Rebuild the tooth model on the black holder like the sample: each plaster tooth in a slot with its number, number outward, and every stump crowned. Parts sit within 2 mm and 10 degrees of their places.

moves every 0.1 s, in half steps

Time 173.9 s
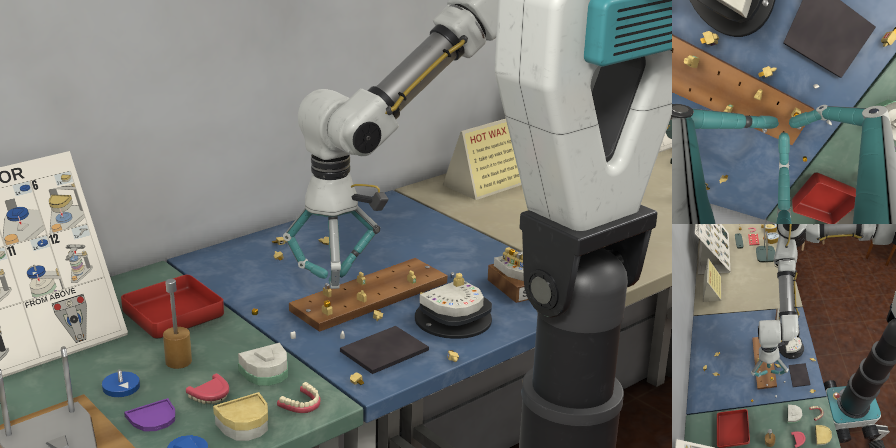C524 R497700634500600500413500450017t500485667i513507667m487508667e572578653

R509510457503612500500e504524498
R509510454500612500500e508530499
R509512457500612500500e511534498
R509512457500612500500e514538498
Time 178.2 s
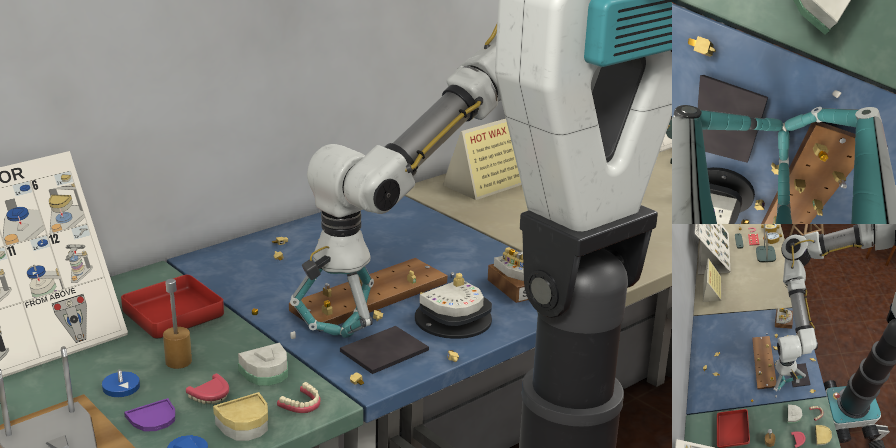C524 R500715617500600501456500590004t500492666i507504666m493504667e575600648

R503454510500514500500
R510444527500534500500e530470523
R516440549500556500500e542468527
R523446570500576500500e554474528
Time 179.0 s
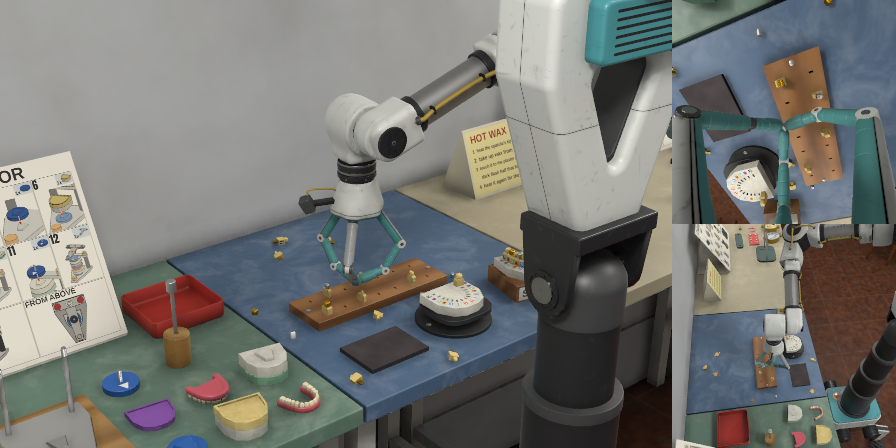C524 R507702636500600500525500597004t500491667i507504667m493504667e589594654

R513530537501544498500e520520497
R505526516502522501500
R501516506502510501500
hold
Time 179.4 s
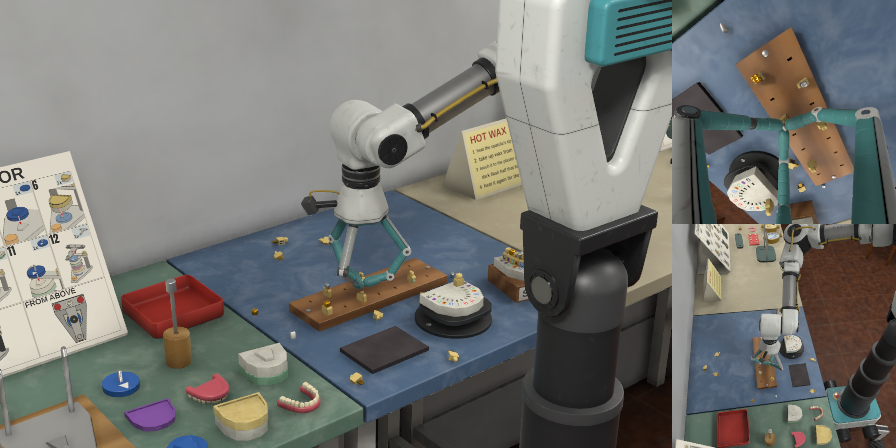C524 R508706640500600500539500592004t500491667i507504667m493504667e591596654

R500500497
hold
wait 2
R500502497
R500506497
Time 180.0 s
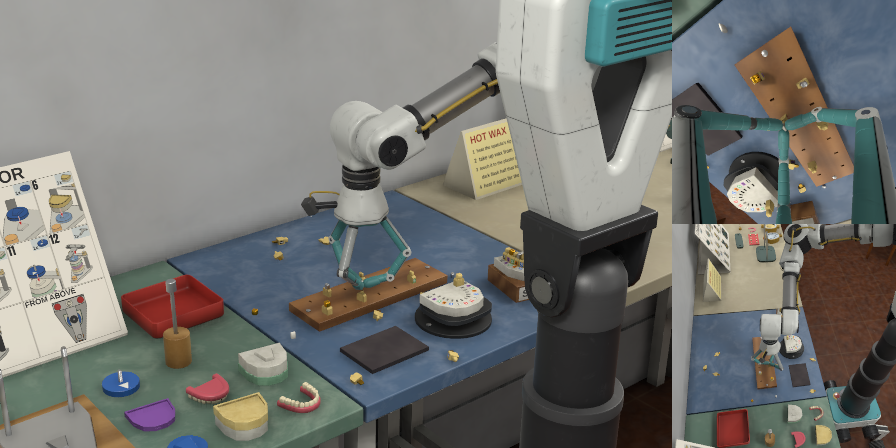C524 R508707640500600500539499592004t500491667i507504667m493504667e591597654

R500508497
R500508497
R501508498
R501506498
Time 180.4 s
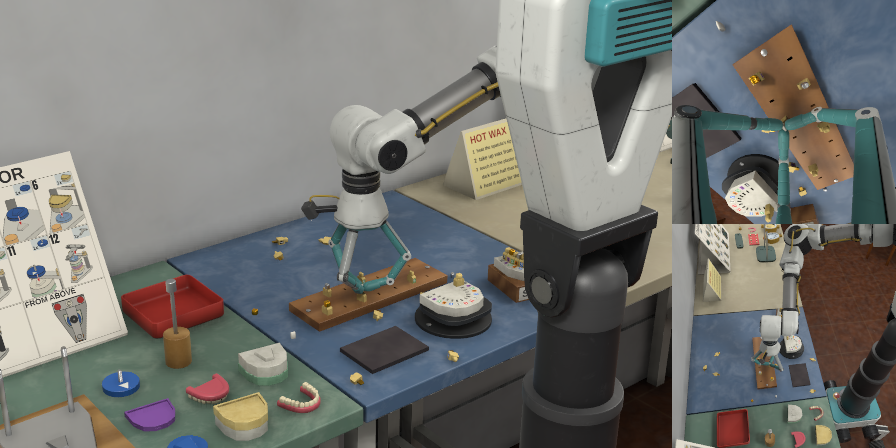C524 R508708640500600500539499592004t500491667i507504667m493504667e591598653

R501504498
R500502497
hold
hold
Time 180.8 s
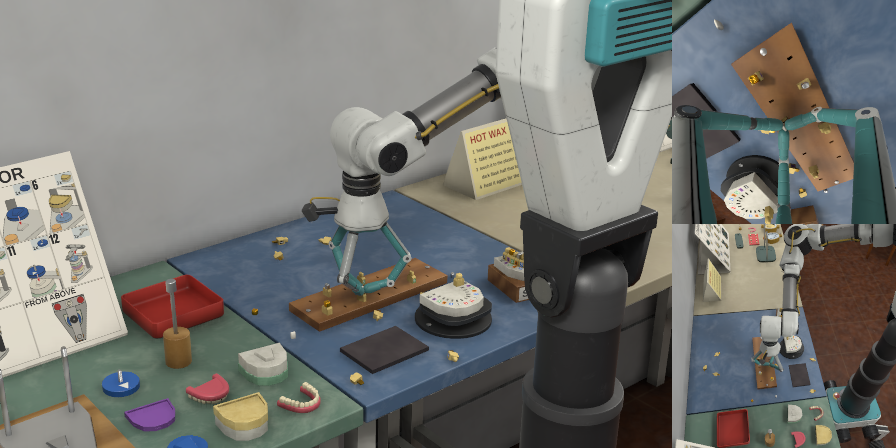C524 R508709640500600500539499592004t500491667i507504667m493504667e591598653

hold
hold
R500500497t500501499i499499499m501500500
hold
Rt500499500i501500500m499500500
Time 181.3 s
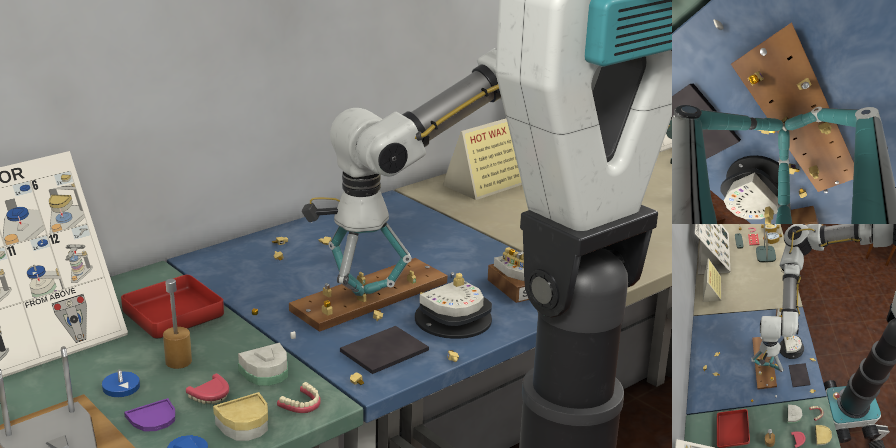C524 R508709640500600500539499592004t500491667i508504667m493504668e591598653

Rt500498500i501501500
Rt500498500i502501500m498501499
Rt500497500i502502500m498501500
Rt500496500i504503500m496503500
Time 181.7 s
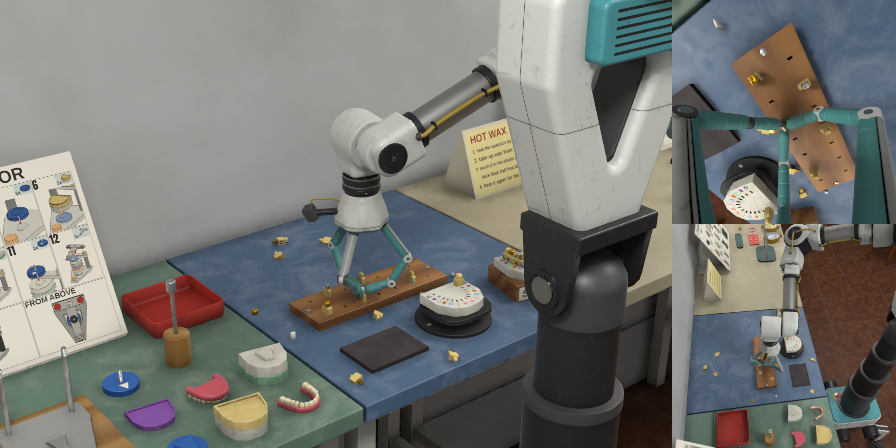C524 R508709640500600500539499592009t500488667i510506667m490505667e591598653

hold
Rt500498501m497502500
Ri501500500
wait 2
R500492497
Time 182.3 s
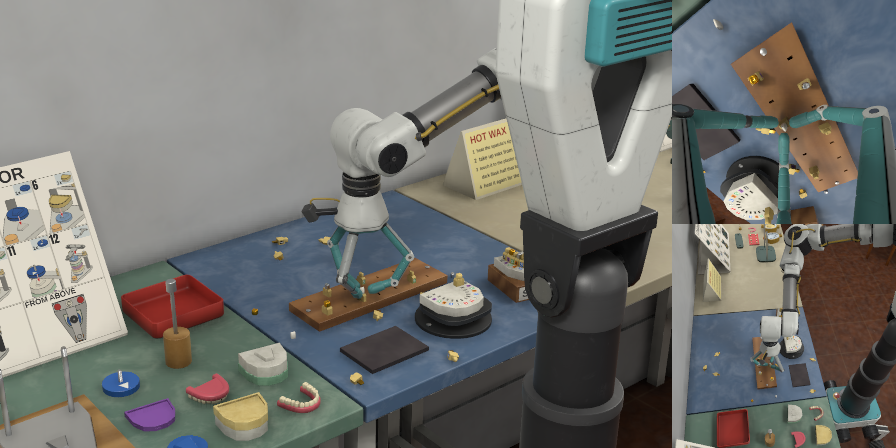C524 R508709640500600500539499592018t500485668i513508667m487508667e591598653

R500484497
R500472497
R500464497
R500464497
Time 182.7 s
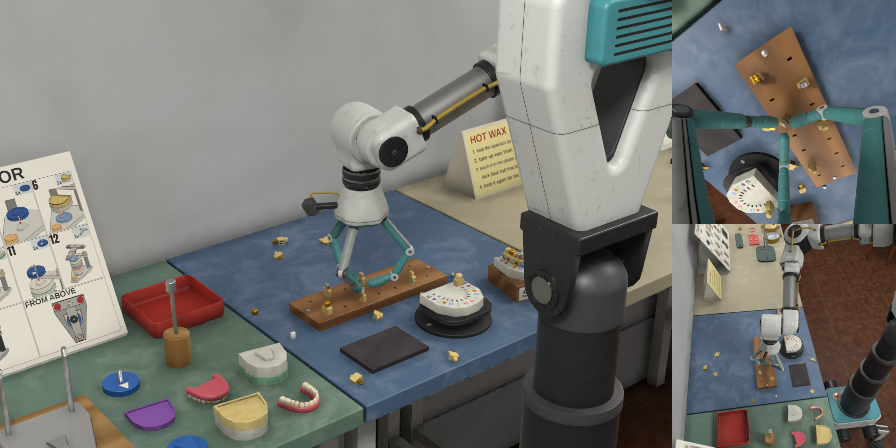C524 R508706640500600501539499592018t500485668i513508667m487508667e591597654

R500470497
hold
R501490498
hold
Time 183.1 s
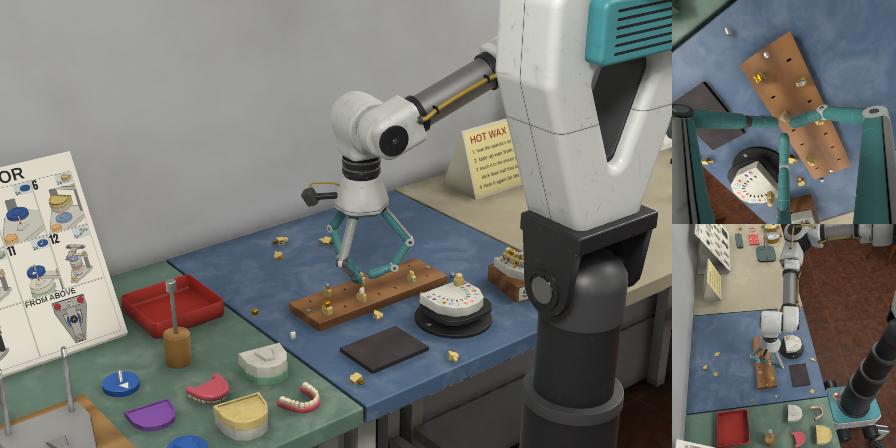C524 R508702640500600501539499592018t500485668i513508667m487508667e592595654

hold
hold
Rt500497504i503502504m498501504
Rt500479519i517510519m484509519
Rt500451530i542524531m459524531
